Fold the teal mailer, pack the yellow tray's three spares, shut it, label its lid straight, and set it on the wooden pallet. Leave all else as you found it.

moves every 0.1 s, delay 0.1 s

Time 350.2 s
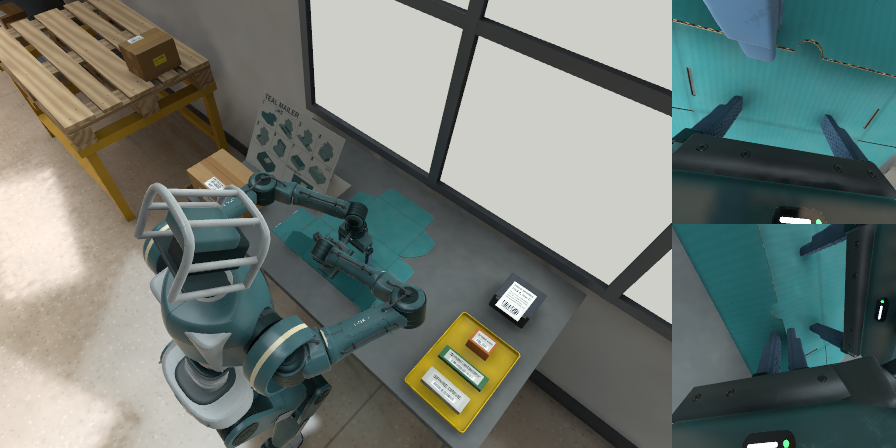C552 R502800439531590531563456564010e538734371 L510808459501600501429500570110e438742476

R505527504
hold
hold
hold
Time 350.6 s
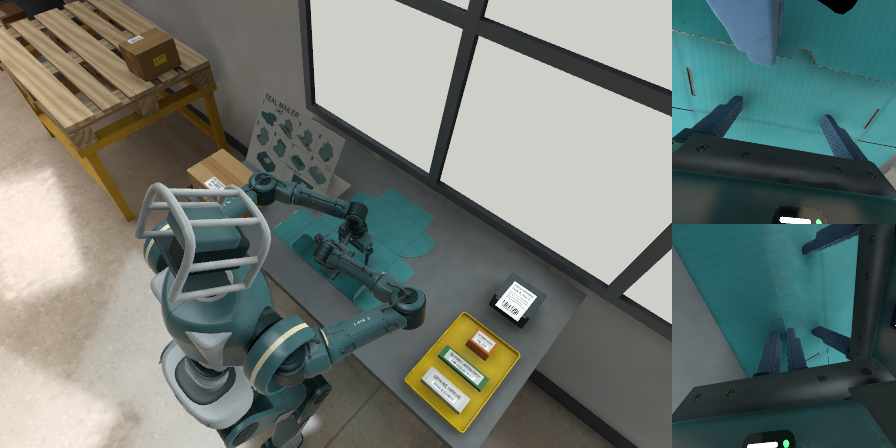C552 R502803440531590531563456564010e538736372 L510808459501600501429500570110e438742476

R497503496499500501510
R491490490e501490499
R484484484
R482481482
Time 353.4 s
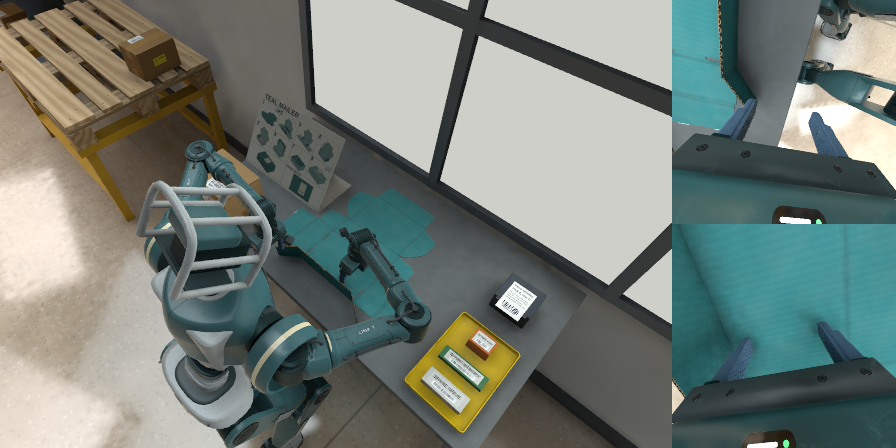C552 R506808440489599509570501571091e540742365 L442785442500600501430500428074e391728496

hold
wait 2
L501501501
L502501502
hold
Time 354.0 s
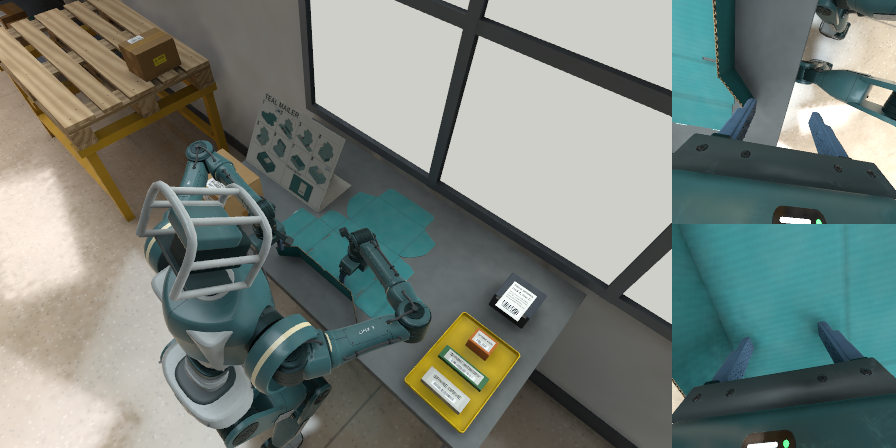C552 R506808440489599509570501571091e540742365 L442785442500600500430500428074e391728496

hold
hold
L502518503
L503535505499500500500
L501539505
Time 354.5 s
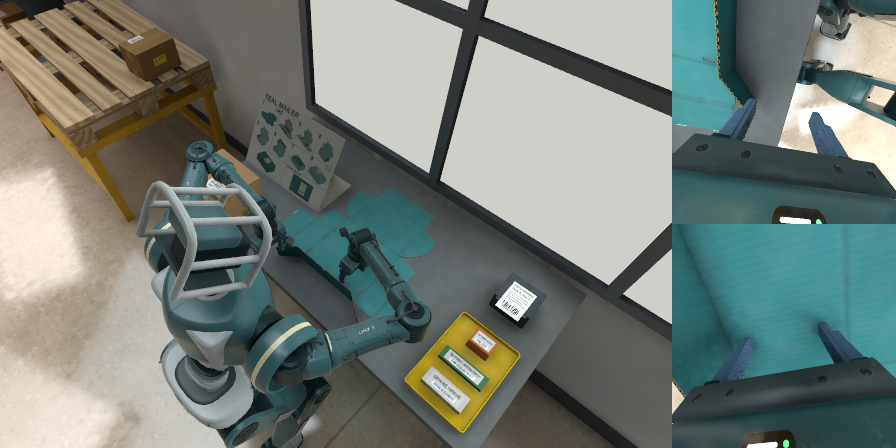C552 R506808440489599509570501571091e540742365 L443790443499600500430500428074e390732496

L500534507
L499523515
L499513525
L506506532
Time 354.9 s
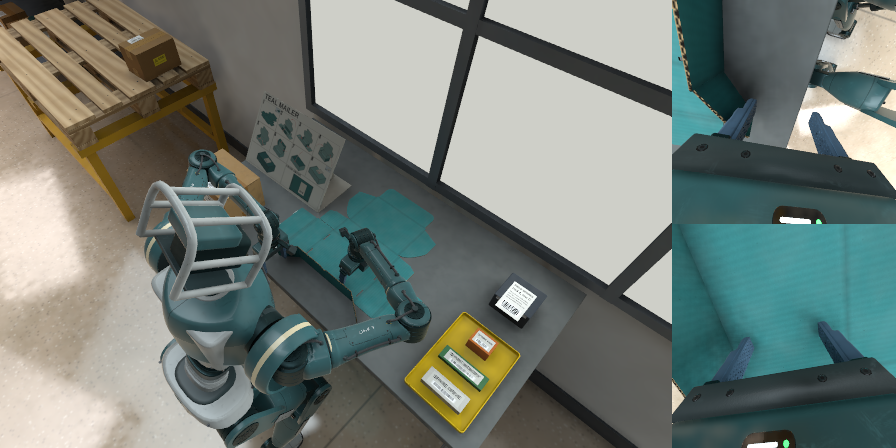C552 R506808440489599509570501571091e540742365 L443802447499600500430499428074e385738496

L515502535e489494501
L526500532e505495501
L534500525e519498501
L540500513e532500500
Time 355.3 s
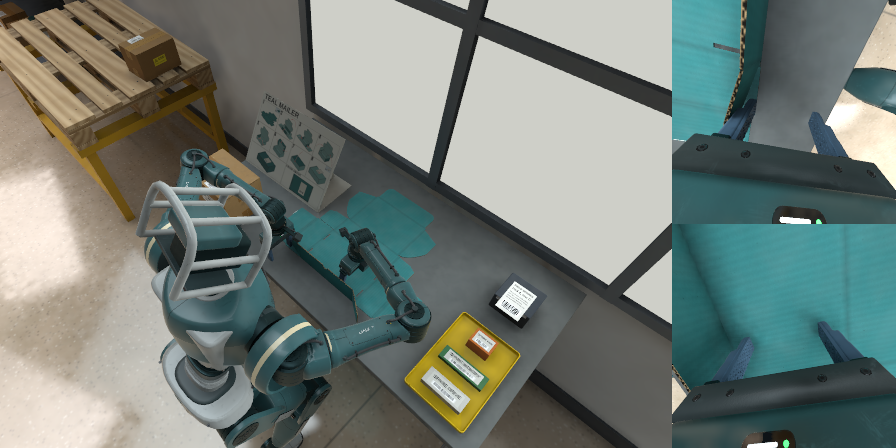C552 R506808440489599509570501571091e540742365 L450803461499600499430499428074e386737496

L541500502e538501498
L538501490e539502496
L533501481500500499486e537502494
L527501479e533500493
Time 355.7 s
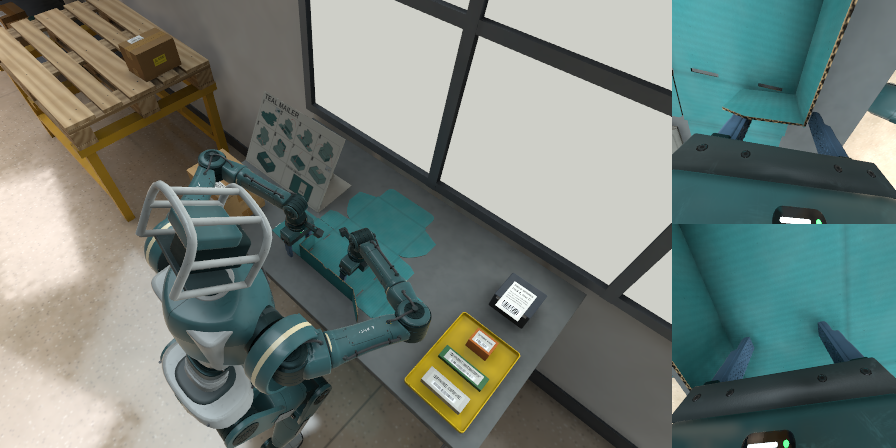C552 R506808440489599509570501571091e540742365 L466803460499600500430499428073e403737495

L521500481500500500476e527502493
L517500486e521501494
L513501490500500500479
L506501493
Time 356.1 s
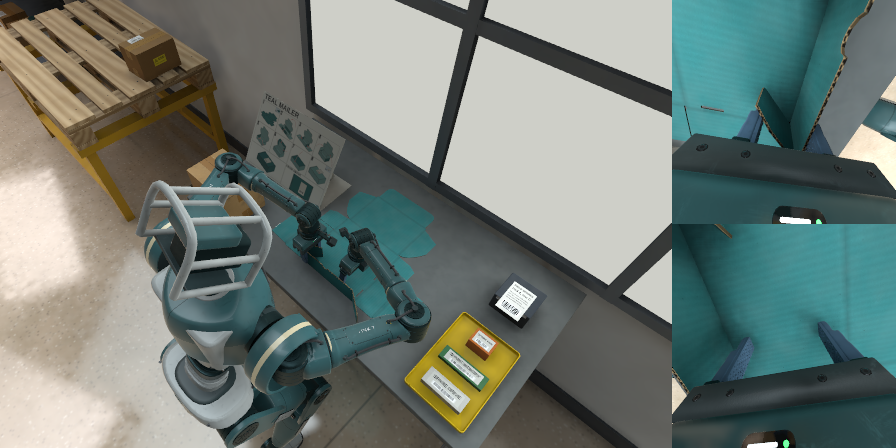C552 R506808440489599509570501571091e540742365 L475803453499600500430499428041e412737492

L500500495500500499490
R500511499 L498500496500500498490
L496500496500500499479
L497500497
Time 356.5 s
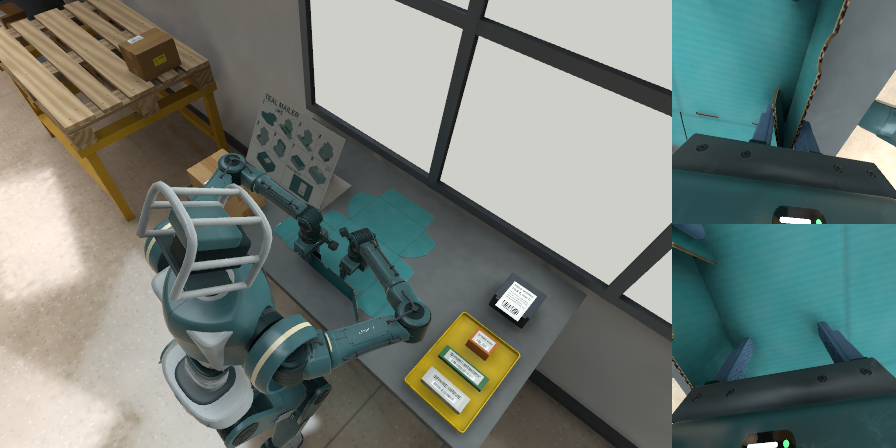C552 R507808440489599509570501571090e540742365 L474803450500600500430499428019e412738492

L499500499
hold
hold
L501500501500500500495
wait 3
L502500502500500500510
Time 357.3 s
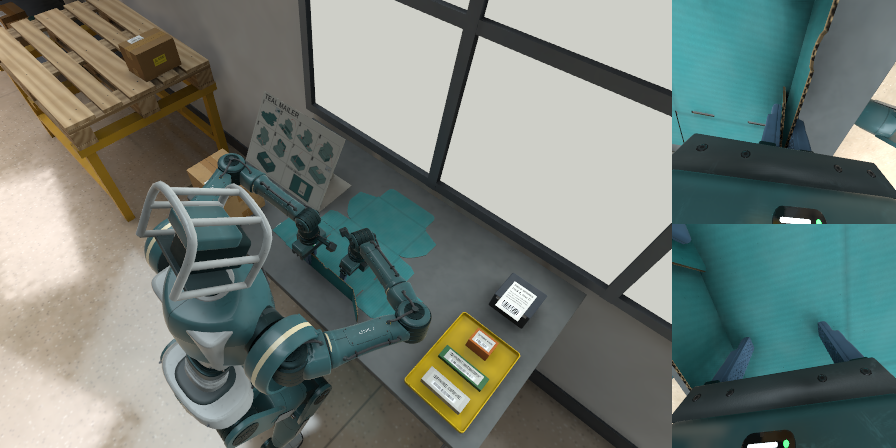C552 R507808440489599509570501571090e540742365 L473803449500600500430500428010e412738492

L503500503500500500524
L505500505
L505500506500500500528
L503501509
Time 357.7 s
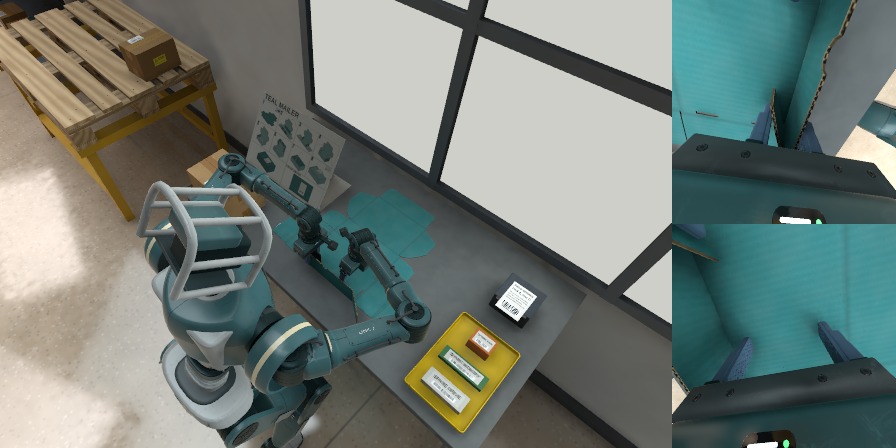C552 R507808440489599509570501571090e540742365 L475803451500600500430500428038e412738492

L499501513500500500524
L491501517
L485501520499501500519
L477501520
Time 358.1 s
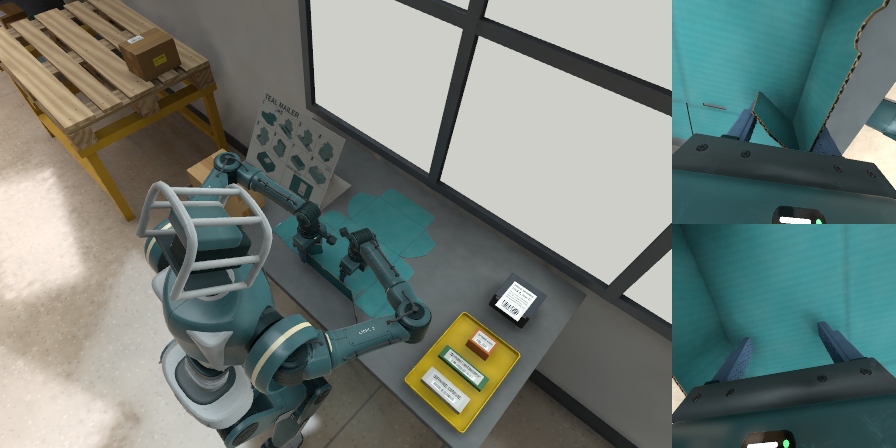C552 R507808440489599509570501571090e540742365 L471803457500600500430500429070e406737494

L473499521500497500507
L477488531500483500500
L485477543500467500500e467485504
L498475546501455498500
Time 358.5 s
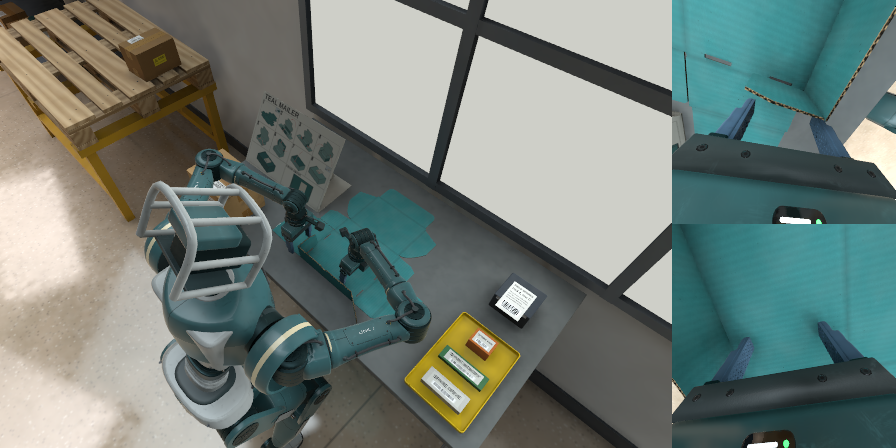C552 R507808440489599509570501571090e540742365 L462798471501600499449500414077e391734496

L511480542502449496500
L526489535502447494500
L537498529503448491503
L544508527503450488500e523503499
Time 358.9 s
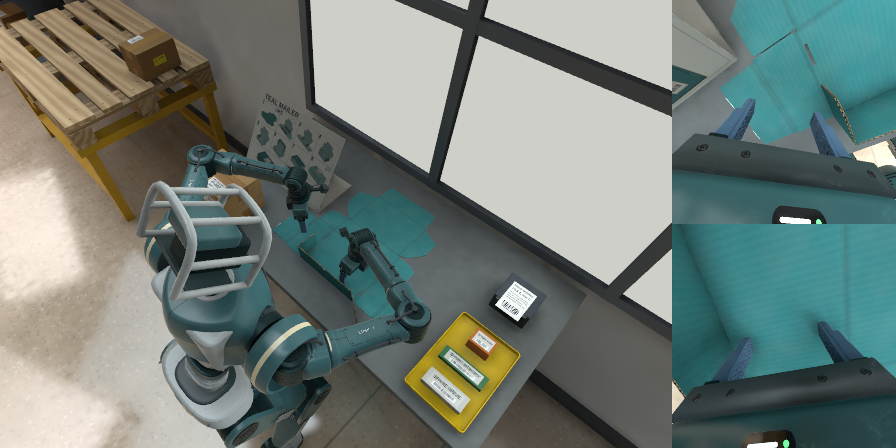C552 R507808440489599509570501571090e540742365 L471792486509599506524504403078e392733496

L545515527502454486500
L538517524502466486500
L527517518502478488500
L517513511501489492500
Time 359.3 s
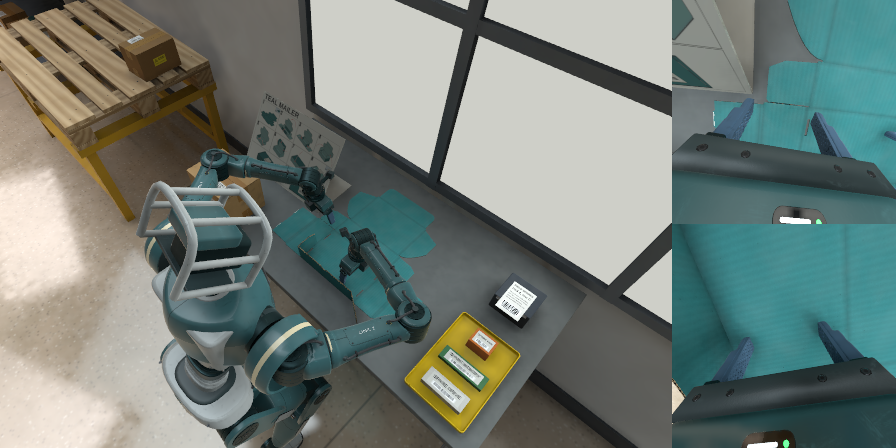C552 R507808440489599509570501571090e540742365 L486798496522596516569496428080e400737495

L510509507
hold
L502502501
hold
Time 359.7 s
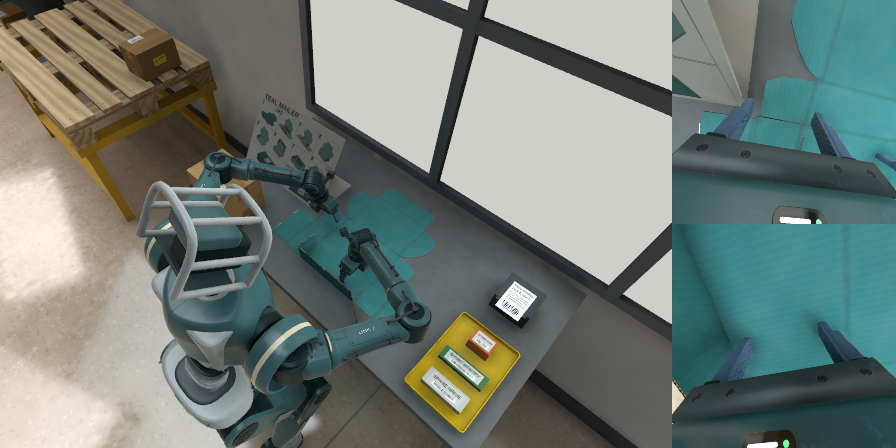C552 R507808440489599509570501571090e540742365 L489801498524596517571494430080e401739495

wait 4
L501501500
hold
hold
L500501500
L500503500
L498509499
L497516499
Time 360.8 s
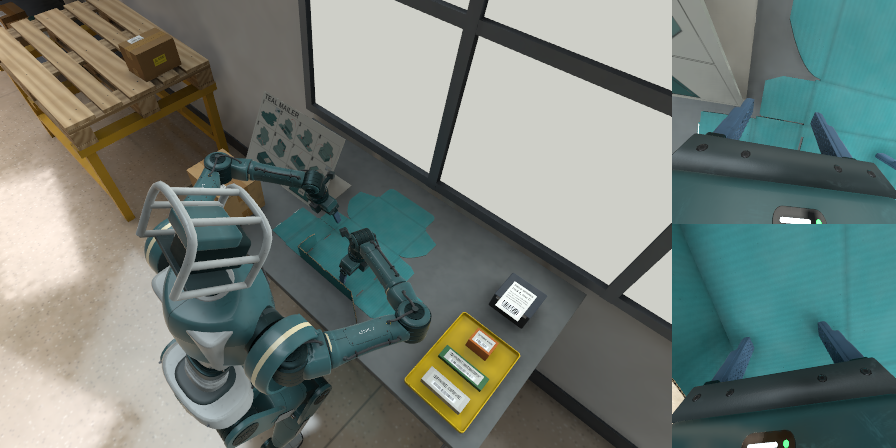C552 R507808440489599509570501571090e540742365 L488801498524596517571494430080e401739495

L498518499
L500515499
L502510499
L503507498
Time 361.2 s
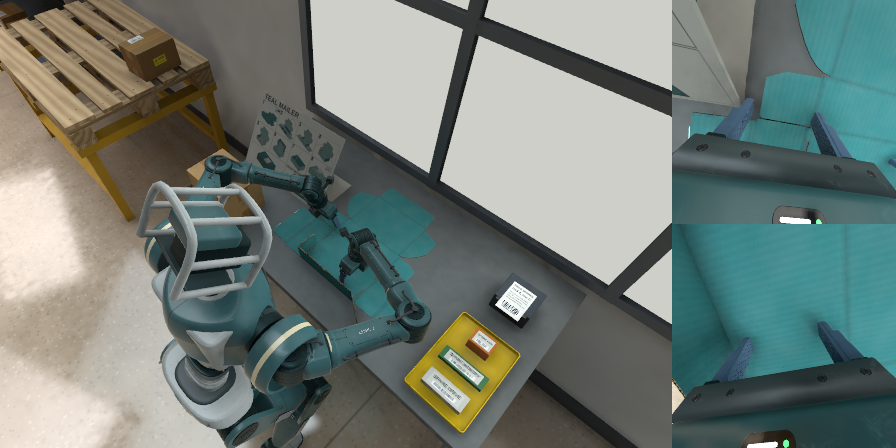C552 R507808440489599509570501571090e540742365 L488807497524596517571495430081e401742495

L505506497
L507506494500501500497
L508505493499501499500
L508504493
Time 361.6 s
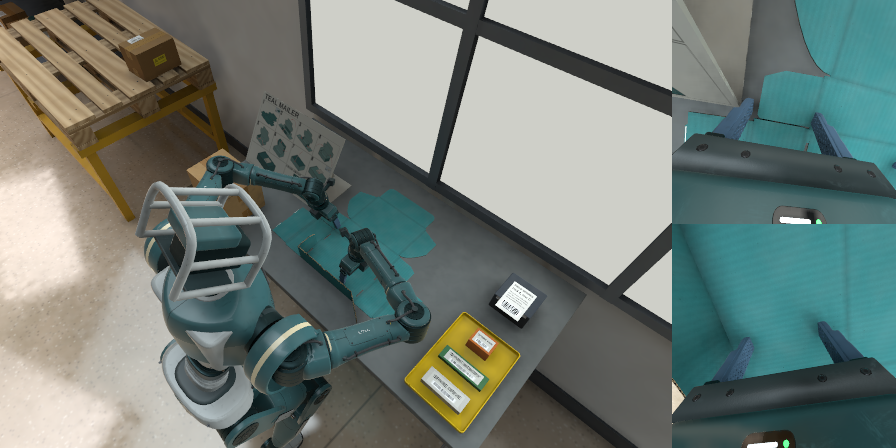C552 R507808440489599509570501571090e540742365 L489808496523595519571497430077e403742494

hold
hold
L505502496
L505499496
L505494495498501498500
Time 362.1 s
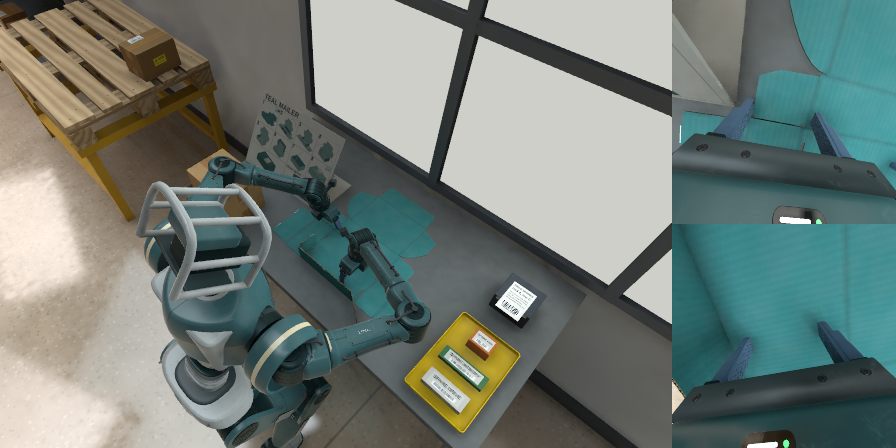C552 R507808440489599509570501571090e540742365 L489808495523596519571497430081e403742494

L505487495497501497500e499493501
L507480493495500496500e495489502
L509477491494500494500
L512476488494501494500
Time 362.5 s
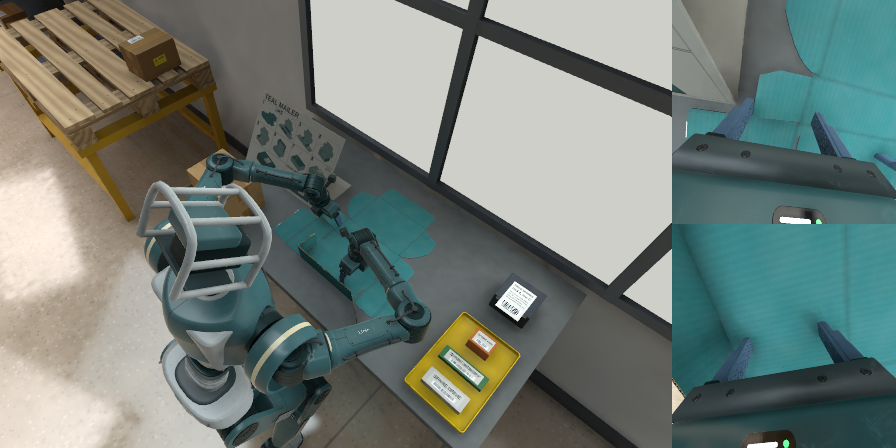C552 R507808440489599509570501571090e540743365 L490800495527595515571491431081e402739495

L514476485493501494487
L516478483492501493500
L516483483492500492474
L518491482491500492500
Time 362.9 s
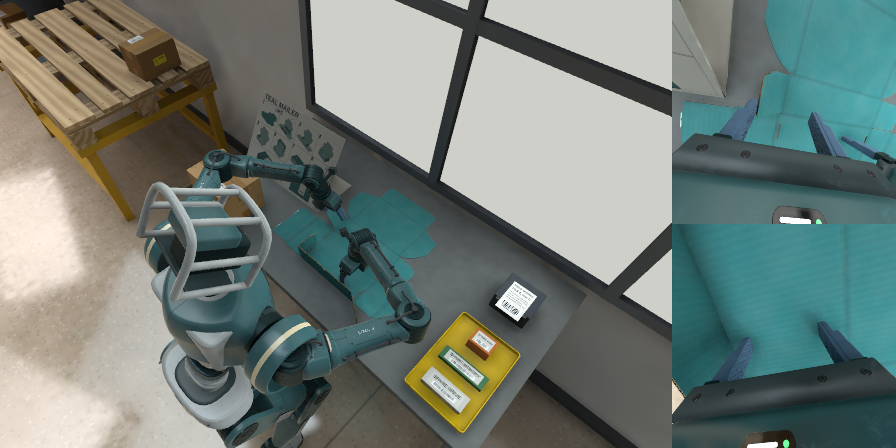C552 R507808439489599509570501571090e540743365 L495789490535593508570480432062e402736495

L518497482491501492479
L517504483491501492500
L516508484492500493484
L513514487493500494500
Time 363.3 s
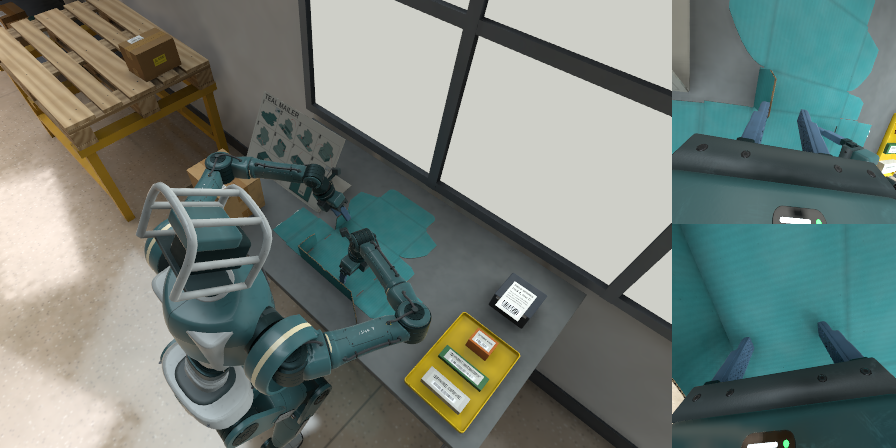C552 R507808439489599509570501571090e540743365 L502788483545589497566465434032e403739494

L511519489494500495488
L508523493496500496500
L506527496e502510498
L506528496
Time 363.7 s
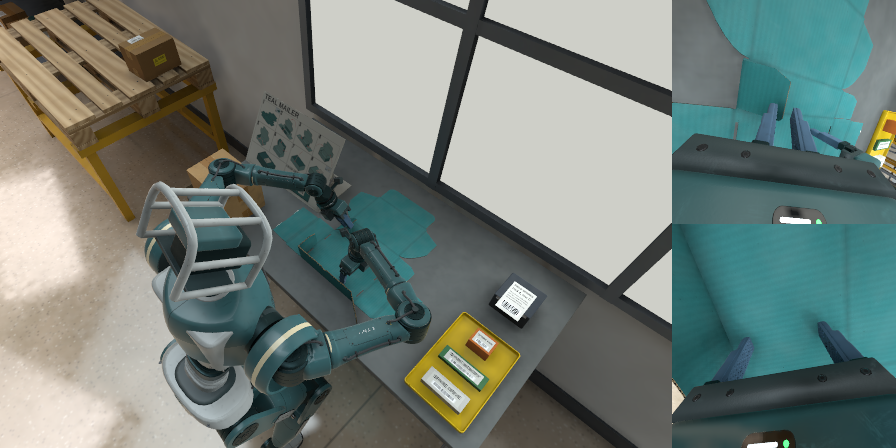C552 R507808439489599509570501571090e540743365 L506797479549587492564458436020e404745494

L507524495
L505519496
L502513498
L501507499
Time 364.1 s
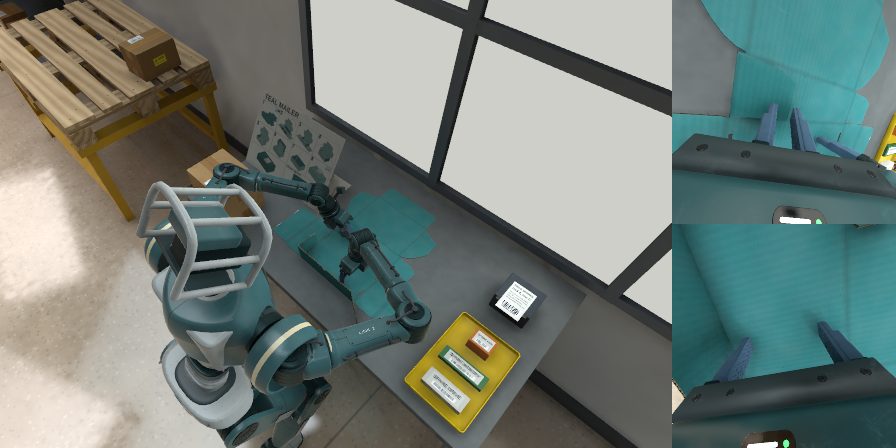C552 R507808439489599509570501571090e540742365 L507804478550586493564458436019e406748492

hold
L501506499
hold
L500504500
L498493502
L495482506
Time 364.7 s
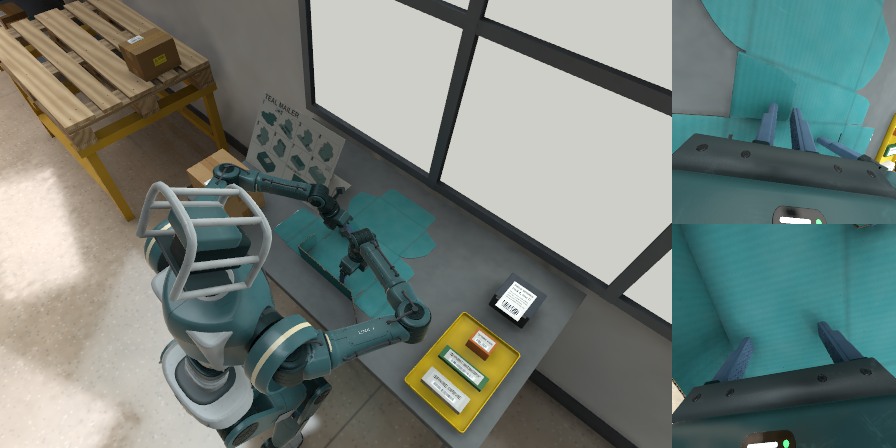C552 R507808439489599509570501571090e540743365 L507803478549587493564458436020e406748493

L489475512
L484477517
L480484521
L478490521500500501507
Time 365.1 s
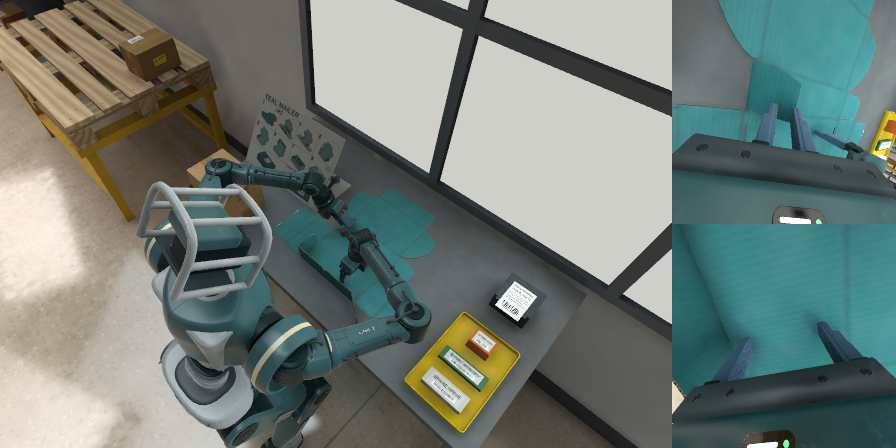C552 R507808439489599509570501571090e540743365 L500794484550587493564458436020e398744495

L476483516500501504500e479485504
L472474508500502507520e483481503
L460482506501502512500e481484502
L449499507502503515525e476489502
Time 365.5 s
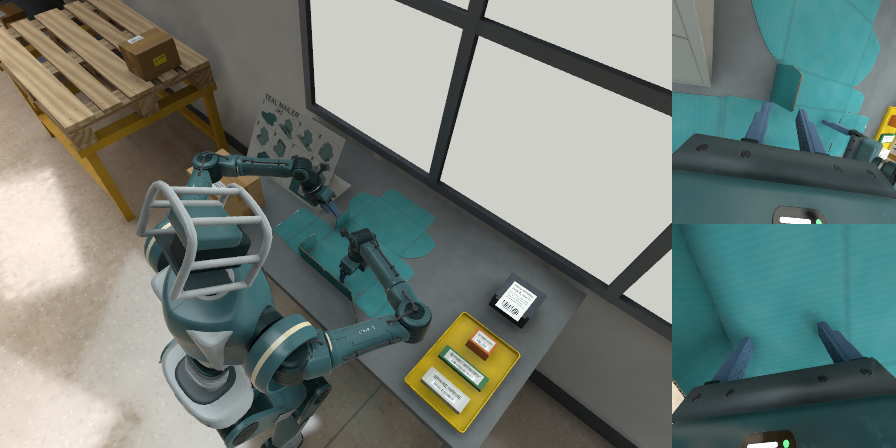C552 R507808439489599509570501571090e540742365 L487786489541591493567465435042e390738496

L444510508502503517500
L445514507502503518531
L455519506502502516500
L464526505502502515531
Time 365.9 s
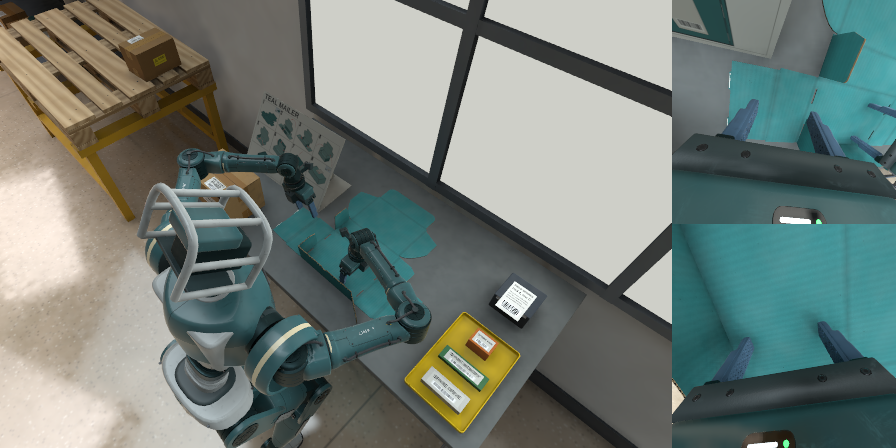C552 R507808439489599509570501571090e540743365 L465791492518598495570483431077e380736496

L473529504501501513500
L481527503501501510500
L490517502501500506500
hold
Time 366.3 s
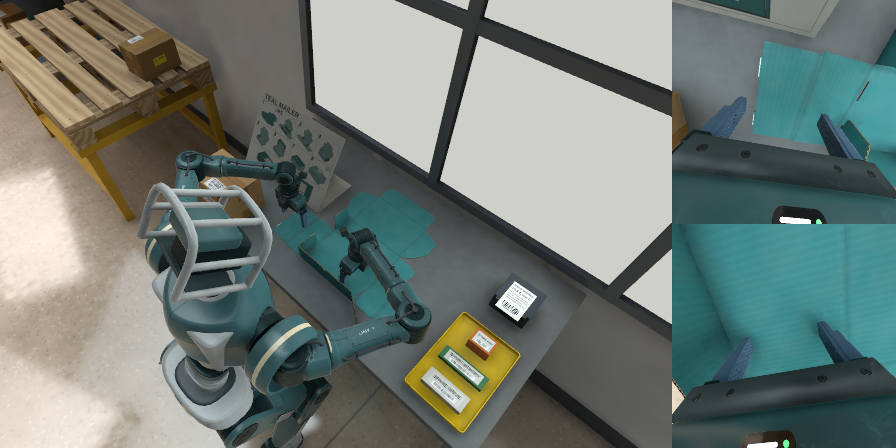C552 R507808439489599509570501571090e540743365 L456801493504600496571495430099e379739496

L501501500
hold
L501502500
L502510500500501500500
L504517500
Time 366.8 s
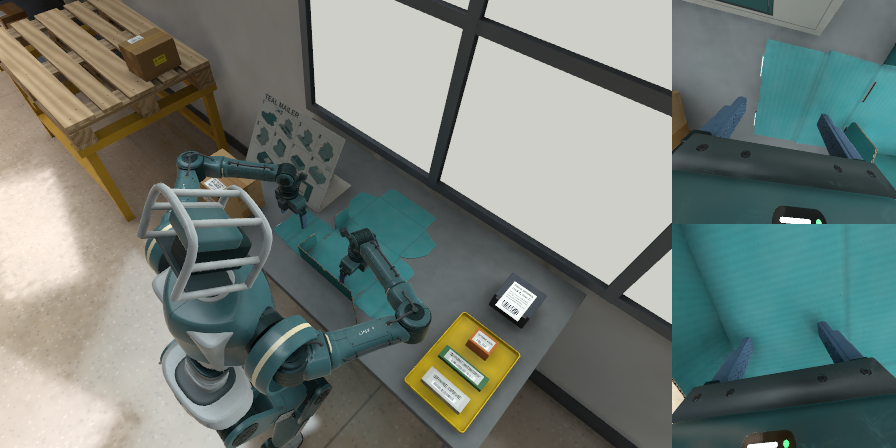C552 R507808439489599509570501571090e540743365 L456801493504600497571495430099e380739496

L504518500
L503514500
L501511500
L502507499
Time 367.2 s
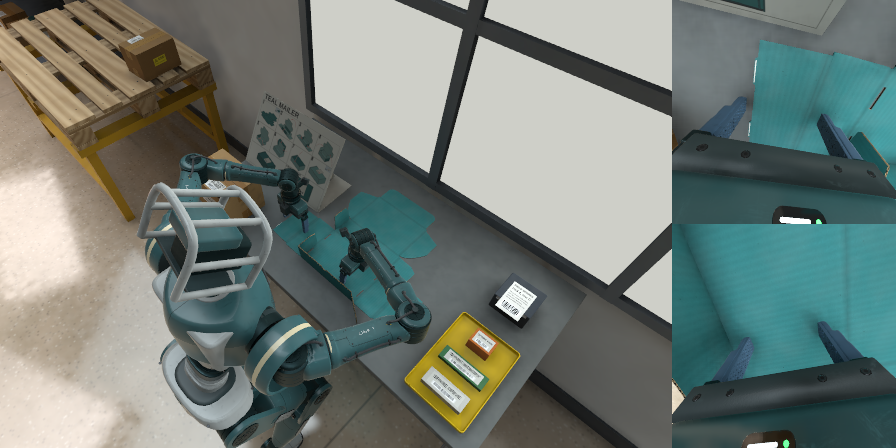C552 R507808439489599509570501571090e540743365 L457808492503600496571495429099e381742496

L504505497
L506505494
L508504493
L508503492
